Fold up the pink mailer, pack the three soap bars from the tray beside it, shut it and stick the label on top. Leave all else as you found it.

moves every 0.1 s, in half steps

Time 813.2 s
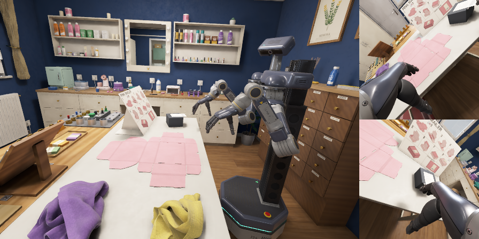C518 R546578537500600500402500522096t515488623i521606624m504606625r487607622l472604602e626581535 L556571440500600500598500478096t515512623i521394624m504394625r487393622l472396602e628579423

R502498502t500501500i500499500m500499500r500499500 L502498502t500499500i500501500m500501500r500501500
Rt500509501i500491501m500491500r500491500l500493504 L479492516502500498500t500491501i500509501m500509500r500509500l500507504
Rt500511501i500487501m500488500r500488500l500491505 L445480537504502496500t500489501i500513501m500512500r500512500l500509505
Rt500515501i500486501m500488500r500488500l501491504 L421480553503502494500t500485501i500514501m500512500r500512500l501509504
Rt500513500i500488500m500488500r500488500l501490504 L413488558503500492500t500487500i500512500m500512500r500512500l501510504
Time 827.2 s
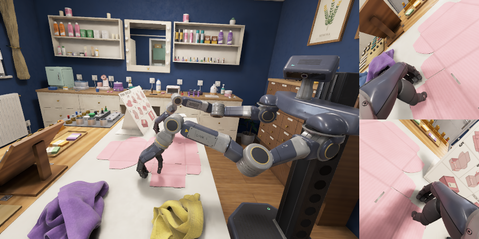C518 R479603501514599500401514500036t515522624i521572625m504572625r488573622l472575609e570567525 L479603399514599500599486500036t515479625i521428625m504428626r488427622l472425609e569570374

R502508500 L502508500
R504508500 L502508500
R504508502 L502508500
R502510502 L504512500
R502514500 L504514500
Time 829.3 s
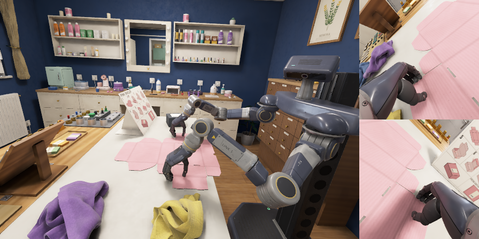C518 R508604498513599500401513501036t515522624i521573625m504573625r488573622l472575609e582580545 L507604396513599500599487499036t515479625i521427625m504428625r488427622l472425609e582585355

R560504497 L562506494
R556504495i500498500 L558506495
R552504495 L552506497i500502500
R544504496 L546506498
R532498497 L534500497
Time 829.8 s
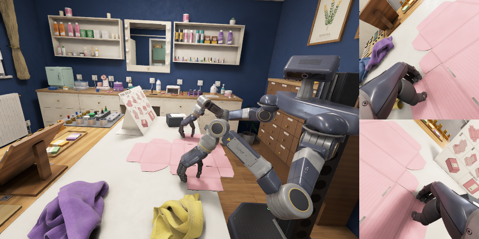C518 R521604497513599500401513501036t515521624i521572626m504572625r488573622l472575609e588584550 L520604395513599500599487499036t515479625i521428625m504428625r488427622l472425609e589590350

R512480499i501498500 L514484499
R496470500 L498472500500500498500
R496478500i500501500 L496478500i500499500
R500492500 L500492500
hold
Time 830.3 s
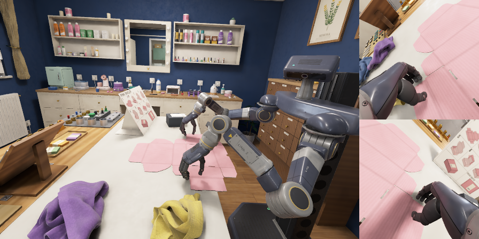C518 R522600497515599500401515501036t515521624i521572626m504572625r488573622l472575609e587582550 L521600395515599500599485499036t515479625i521428625m504428625r488427622l472425609e588588350

hold
B497500500
B488502500
B477504501
B473504501
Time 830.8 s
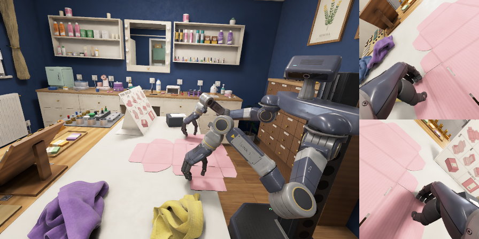C518 R526600496515599500401515501036t515521624i521572626m504572625r488573622l472575609e591581549 L526600395515599500599485499036t515479625i521428625m504428625r488427622l472425609e593588349

B480503501
hold
hold
hold
hold
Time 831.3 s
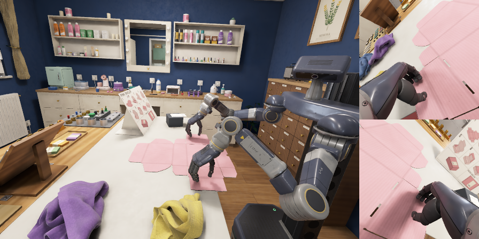C518 R531600495515599500401515501036t515521624i521572626m504572625r488573622l472575609e596582547 L530601393515599500599485499036t515479625i521428625m504428625r488427622l472425609e598588348

hold
hold
hold
hold
hold
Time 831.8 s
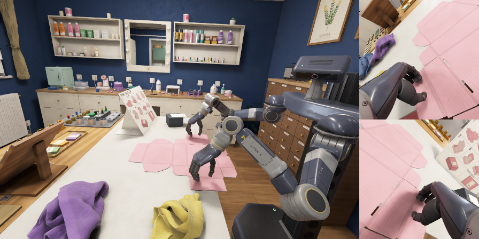C518 R532600495514599500401514501036t515521624i521572626m504572625r488573622l472575609e596581548 L531600393515599500599485499036t515479625i521428625m504428625r488427622l472425609e598588348

hold
L503470492500504504500t500508500i500492500m500492500r500492500l500492500
R504496498 L503448484503508508500t500516500i500483500m500483500r500486500l501487500
R518482482499496506500 L501460490505516516500t500523500i500476500m500477500r500483501l501483498
R533468461499492512500 L502486502508524519500t500525499i500475499m500476501r500475500l500482495
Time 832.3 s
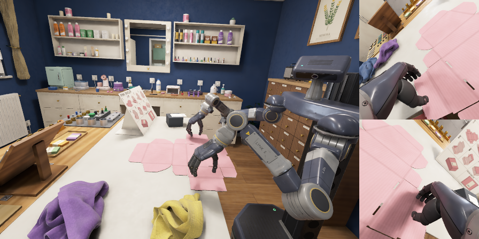C518 R532599495514599500401514500036t515521624i521572626m504572625r488573622l472575609e596581548 L531593391511599500599489495058t515489625i521416626m504416625r488417622l473414609e599586346

R533476439500488518500 L503498506508528521500t500519498i500483498m500482500r500480499l500487495
R525490417498484522500 L501500506508528523500r500486499l499491496
R522500408496482522500e483510473 L501500506508528523500m500496499l499494497
R520502408498482520500e479506468 L501500506506528522500
R520502410498486518500e474502460 L499500506506530522500
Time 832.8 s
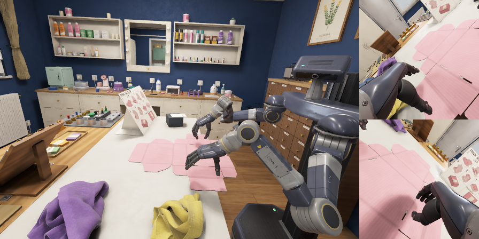C518 R539595472494600499401494485036t515521624i521572626m504572625r488573622l472575609e592583542 L530593393489599508593513467096t515512623i521399626m504394625r487393622l472396602e607596344

R520502408497488514500e472500454 L498500504508530519500
R520502410e464490439 L498500504506532518500
R520506410500498496500e461488429 L496500502505532516500
R520516414503500484500e462486419 L492500501503534510500
R519524422504500478500e471490422 L488498497499536506500
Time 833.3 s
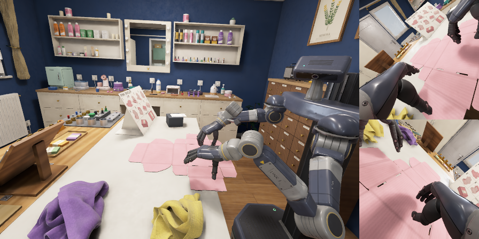C518 R543597450491600498402491480036t515521624i521572626m504572625r488573622l472575609e583581525 L529593394478596517578528444096t515512623i521399626m504394625r487393622l472395602e611602345

R512532453503500486500e488504453 L481496488496536504500
R505532486e501514488 L474494476496536502500
R502526502 L464492463496536498500
R502516504 L458490454494536497500
R504510504501500510500 L457490450493532495500
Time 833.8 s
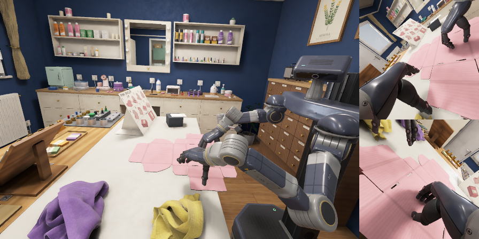C518 R545604441499600500402499480036t515521624i521572625m504572625r488573622l472575609e581582519 L520591386485597521551526418096t515512623i521399626m504394625r487393622l472395602e602591346

R506512503502500522500 L457490450493528493500
R508512503501500530500 L471492465493520495500
R508514503501500532500 L487496485
R508514503501500532500 L498500496498502500500
R508514503501500534500e507510513 L502500500
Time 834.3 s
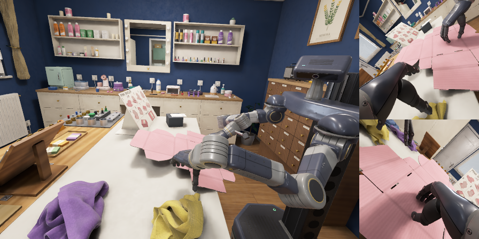C518 R546604441473596500406473480036t515520624i521572625m504572625r488573622l472575609e583585522 L514590378492598519539521410096t515512623i521399626m504394625r487393622l472395602e593578349

R506514503501500534500t501502500e507510511
R504516504501500534500i500501500e507510507
R502516502501500534500
R502516502503500532500
R502516504501502532500
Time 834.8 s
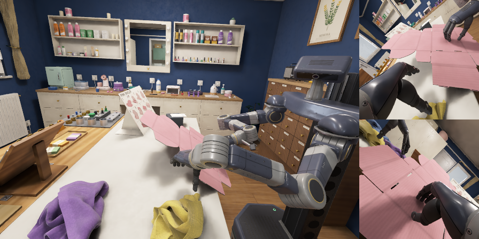C518 R547605441443582500420444479036t515520624i521572625m504572625r488573622l472575609e585588524 L514590378491598519539521410096t515512623i521399626m504394625r487393622l472395602e593578349

R500516504501502534500i500502501
R498516502501502534500m500500501e502508498
R496514502501502532500t501503500e499502494
R496512502502500524500
R494510503501500512500
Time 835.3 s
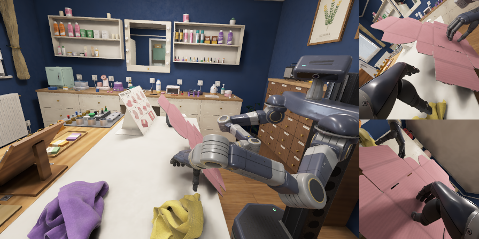C518 R548607441423563500438424479036t515520624i521571625m504572625r488573622l472575609e585590523 L514590378491598519539521410096t515512623i521399626m504394625r487393622l472395602e593578349

Ri500503500
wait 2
Rt502503500
hold
L498500502
hold
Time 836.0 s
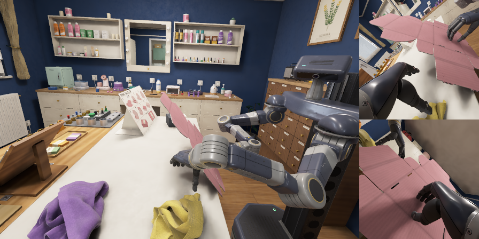C518 R548607441421561500440423479037t515521625i521573625m504572625r488573622l472575609e585590523 L514590379491598519539521410096t515512623i521399626m504394625r487393622l472395602e593578349

hold
Rt502504500
Lt500501500i500493498m500499500
Ri500501501 Lt500507497i500486494m500495497r500498499
Rt502504499 Lt498515492i500479489m500488493r500492495l500495497
Rm500501500 Lt500519487i500477484m500480486r500485490l499489492
Ri501501500 Lt502517487m500485489r500483488l498483485
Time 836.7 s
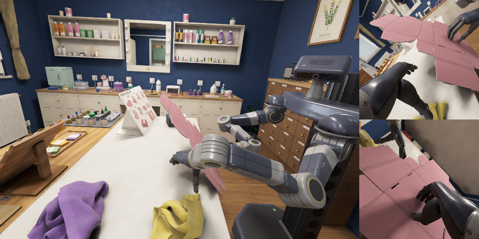C518 R548607441421561500440423479036t515522624i521573626m504572625r488573622l472575609e585590523 L514590379491598519539521410096t514526616i521380617m504382618r487385617l472391599e593578349

Li500490490m500490491
Rt502503500m500499500 Lt499505495m500494495r500493493
Lr500494495l500496495
Ll499496495
L498504518502502500500t500500499
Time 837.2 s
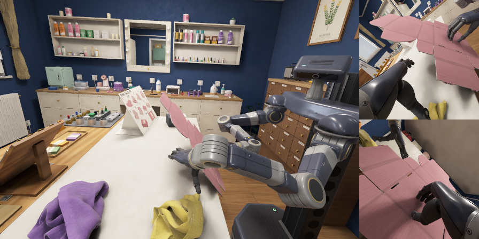C518 R548607441421561500440422479036t515522624i521573625m504573625r488573622l472575609e585590523 L514590379491598519539521410096t514537606i521370607m504370608r487370605l470378587e593578349

L492510543506508501500t501500500
L490516561508512503500
L490518565508514503500e488512523
Rt502502500 L492518563508514503500
L492518563508512503500
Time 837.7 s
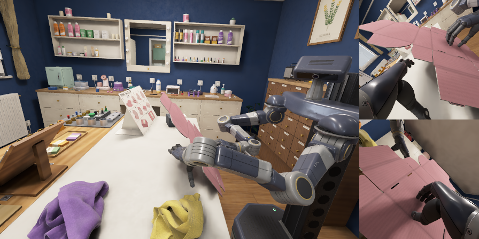C518 R548607441421561500440422479036t515522624i521573625m504573625r488573622l472575609e585590523 L511594393492596526529528408096t515536606i521370607m504370608r487369605l470377585e590581355

R486500503501502490500 L492518563510512503500
R478490504502502476500 L494518563510512503500
R470484503501502466500i500501501 L496514547506510501500
R466484503501502464500i500504501e495478509 L498508522502508500500
R466488505501502464500t500503499m500503501e494478505 L500502504498506500500
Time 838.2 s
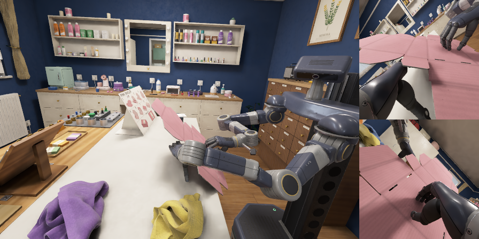C518 R545604440436577500425438479031t517521625i521566624m504569624r488573622l472575609e584587524 L510598407494594533520534408096t515536606i521370607m504370608r487369605l470377585e586583362

R467492507501502464500i500510502e495480507 L500500500498504500500
R470498505499502464500t498500500i500511502m500505502 L502500500498506502500
R472502507501502464500t498498500i499515503m500508503 L502500500498506502500i502500499
R476510506501502464500i500517503m500509504 L500500500498506500500
R476514506501502462500i500519503m500511504 L500498502498508500500i504499499
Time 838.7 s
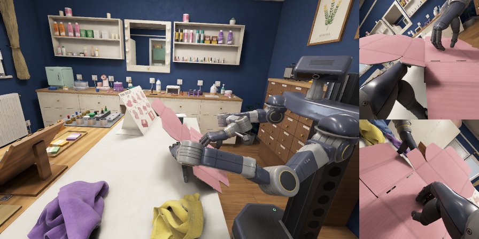C518 R541601440464593500409464479028t515522624i521563623m504566623r488570621l472575609e583583523 L510599406496595532516532407096t515536606i518372608m504370608r487369605l470376585e585581364

R478520506501502462500i500521503m500513504r500503501 L502498502500508502500i505498498
R481524508500502460500i500522503m500514505r500504502e495492492 L502496502500506504500i505497498
R485526507500502460500i500524503m500516505r500505502 L500496502498506502500i505496497
R486528505500502460500i501524502m500516504 L500496502498508502500
R498524504501500470500i501523502m500515504r500501500 L509496511496512502500i504496497
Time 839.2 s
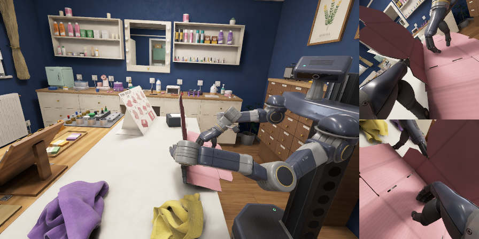C518 R540602441496600500402496480033t515522624i520569625m504570624r488575622l472575609e581580519 L510600406497595530511530405096t515536606i522372608m504370608r487369605l470376585e583579365

R512526505i501523502r500499499 L520494526492518501500
R520528504501500492500i501522501r500498499 L532494537488518501500i502495496
R520522504m500508502 L537494535486512501500
R518518502i501501499m500505502 L542498522486506501500i500499499
R514518501i500485500m500500502 L545500510486504499500e516516476
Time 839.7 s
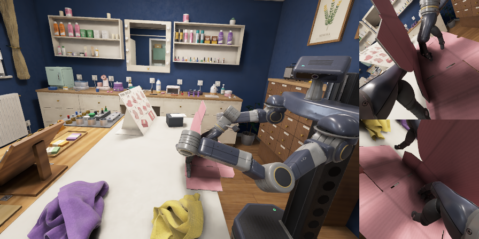C518 R543604441500600500402500480051t515521624i521592626m504582626r488573621l472575609e581580519 L516599412500598522501522403096t515537606i521368605m504370608r487369605l470376585e584581365

Ri500482500m500497502 L535506487488504499500i504500501
Ri499486499m500494501 L516514456i505501502
Ri499490499m500495502 L500516436498502500500i506503504
Ri499492498m500496501 L489512429502500500500i506506505
Ri500494499 L476508436504496502500i506507506
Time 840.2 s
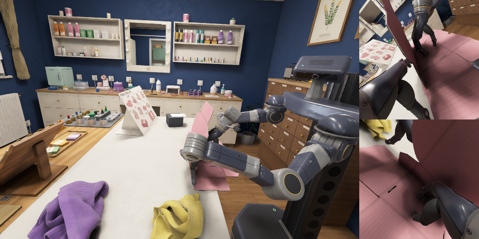C518 R544604441500600500402500479037t515521624i521573625m504574626r488573621l472575609e581581519 L520601403500599517501517401096t515537606i520365603m504370608r487369605l470376585e587582360

Ri500498500m499500502 L460504454506488501500i505507505
Ri500502500 L449504473504478502500i503505503
Ri500503500 L443506489498470500500
Ri500503501 L458506498496474500500i500501500
L480500502i497498499
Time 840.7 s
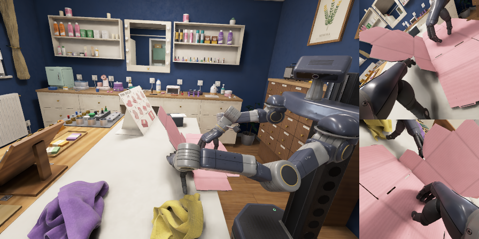C518 R544604440501600500402501479035t515522624i521572625m504572625r488573621l472575609e581581519 L508603394497598519520519404096t515537606i526374609m504370608r487369605l469376585e584576362

Rm499502502 L496498500498496502500i497497498
Li496496498
Li496496497
R500500502500500500500 Li496497497
Li496497497m501499499
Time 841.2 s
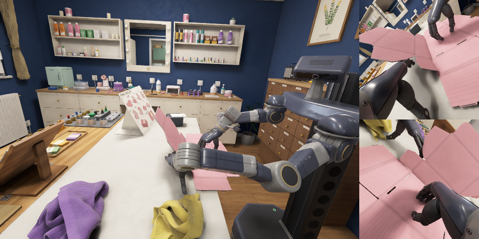C518 R544604440501600500402501479036t515522624i521572626m504572626r488573621l472575609e581581519 L507603394496598518521519404096t515537606i521370607m504370608r487369605l469376585e585576362

Rm499502501
hold
Rm500502500 Li499500500
R502498502500500500500 Li500501501
Li501501501
Li502501501
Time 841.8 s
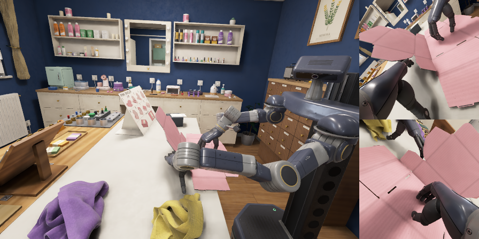C518 R543604440500600500402500479037t515522624i521573626m503574626r488573621l472575609e581580519 L507603394496598518521519404096t515537606i520369606m504369608r487369605l469376585e585576362

Rm501499499
Rt500494501i500506500m501504499r500505500l500506500 L506500499500498500500
Rt500485500i500514499m500513499r500514500l500514500 L513502491494494499500m500500501
Rt500478500i500521499m500519500r500517501l500520497 L517506484490492497500
Rt500481500i500518500m500518500r500517500l500516497 L511506489488494497500
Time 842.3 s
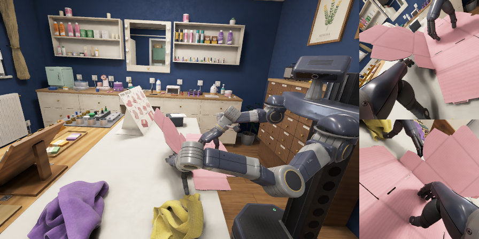C518 R544603440500600500402500479070t515504624i521590625m504589626r488588622l472592608e581580519 L509604391497599513526514404096t515537606i521370607m504369608r487369605l469376585e586579359

R501496512500496498500t500489500r500511500 L504504496492498499500
R504490542501486494500l500502499 L500500500496500498500
R507484574502478496500
R500486592500478500500l500502499
R493492601498484502500e546516584
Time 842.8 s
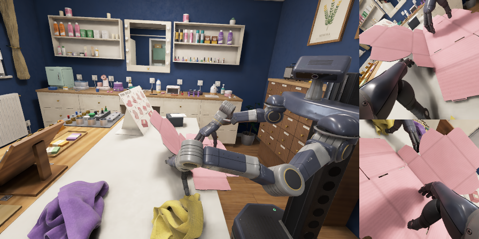C518 R544601457502600501406503465084t515497624i521597626m504596625r488596622l473594607e586583531 L508605391498599510526511404096t515537606i521370607m504369609r487369605l469376585e586578359

R487496602500488502500e550514580
R487498602500490500500e550518568 Lm499500499
R485498600500490500500e552520560
R481498600500486502500e553518553
R477500601500484500500e548514544
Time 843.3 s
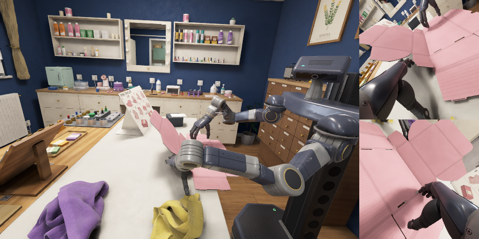C518 R539600484501600501411501454084t515497624i521597626m504596625r488596622l473595607e600587550 L508605391498599510526511404096t515537606i521370607m503370608r487369605l469376585e586578359

R475504599500484500500e541512534
R471506595500482502500e535508527
R473516583500484502500 Lm501500500
R484536548500490500500
R497548514
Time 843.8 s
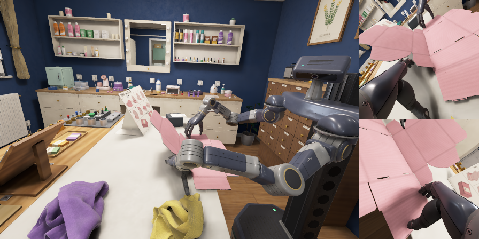C518 R532604503499600499417499444084t515497624i521597626m505595624r488596622l473595607e609591556 L509604391498599510526511404096t515537606i521370607m504370608r487369605l469376585e586578359

R504536500
R504536502
R502536502
hold
Rm500502502
Rt501502500i500500499
L498498504
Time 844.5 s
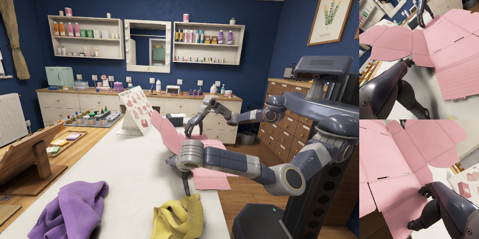C518 R532604503499600500417499444084t514496624i521596625m504595624r488596622l473595607e609592556 L509605390497599511526511404096t515537606i521370607m504370608r487369605l469376585e586578360

Rm500503502
Rt502503501
Rm499504502
hold
Lm499500500
R504538504t502504502i500500501m499505503 L517494507506508501500
R504540504 L539486512514520505500
R504542504t502504501 L541486528516524505500
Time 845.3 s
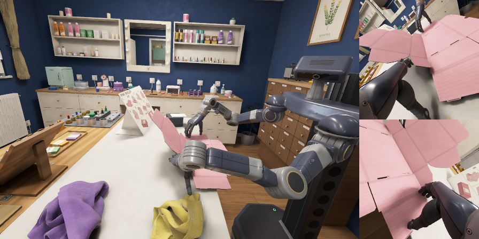C518 R532604503499600500417499444084t515496625i521596625m504595625r488596622l473596607e609592556 L511604391497599514522514404096t515537606i521370607m503370608r487369605l469376585e588581358

Rt502502500 L524488548512522501500m501500500
Rt501505501i500498500m500501501 L508492566506518499500i502501501
Rt501512502i500494501m500498501 L502492568502512500500i502500500
Rt501515502i500492501m500497500 L504492566500510500500
Rt501514502i500494501m500498501 L506492562498508500500i503499499e490496517
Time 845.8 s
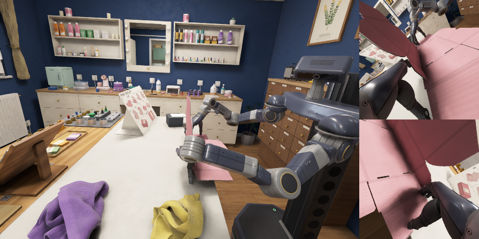C518 R532604503499600500417499444083t514496625i521594626m504594625r488596622l473596607e609592556 L517600406499597523506523403096t515537606i520371607m504370608r487369605l469376585e585583363

L511492557496506500500
Rt501513502i500495501 L519492554494504501500
L532496543492502501500
Rt501515502i500494501 L545498530492500501500
Rt501517502i500493501m499497501 L554500517492500499500
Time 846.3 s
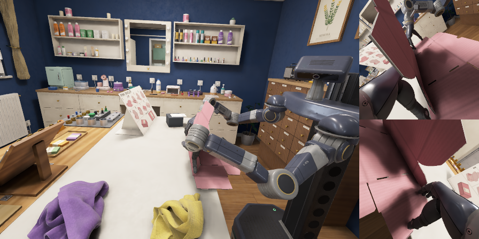C518 R532604503499600500417499444083t514496625i521594626m505594625r488596622l473596606e609592556 L524599418499598518503518402096t515537606i519371607m504370608r487369605l469376585e586586364

Rt501519502i500492501m499496501 L555504509492502499500i504498499
Rt502520502i500491501 L552508499490502499500
L545514488490502499500i504499500
L536520481488502499500i505500501e522514476
Rt503521502 L530526475486502497500i506503503e520508476
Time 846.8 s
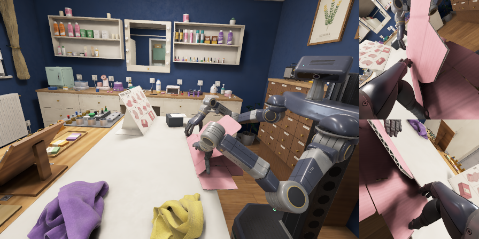C518 R533604503499600500418499443083t511497625i522594626m505595625r488596622l473596606e609592555 L536601416499600509504509401096t515537606i517363601m504370608r487369605l469376585e592592358

L522534478482504498500i507507506
L513544485478506498500i507512509
L507546491480506498500i508516514
Rt505521501i498490500 L505540493482506496500i508521518m504508506
Rt505522501 L504536496i508524520m505511508
